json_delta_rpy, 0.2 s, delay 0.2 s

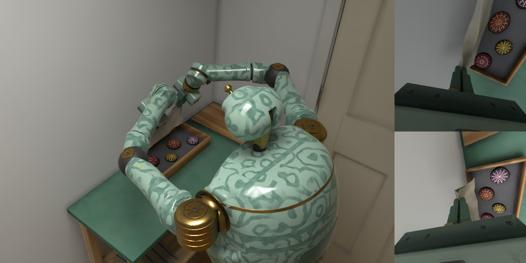R 664 -224 990, 48 6 -87, -87 -11 -48, 2. L 642 -29 989, 47 6 -88, -87 -11 -48, 2. Base. Camera -347 676 1944, 55 -55 -63, -70 -72 1

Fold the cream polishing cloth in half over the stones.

{"right": {"position": {"x": -0.4, "y": 0.0, "z": -22.3}, "grip": 0.00}, "left": {"position": {"x": 0.0, "y": 0.1, "z": -22.5}, "grip": 0.00}}
